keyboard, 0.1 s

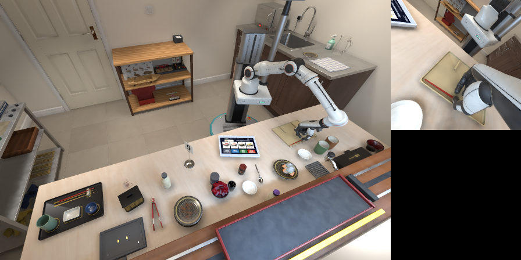R 785 963 843, 6 99 -13, -43 14 89, 0, tips 15 62 170, 26 83 157, 9 62 105, -14 57 94, -30 56 85. Base. Camera 985, 0 72 70, 100 0 0

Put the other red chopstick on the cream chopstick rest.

> f1
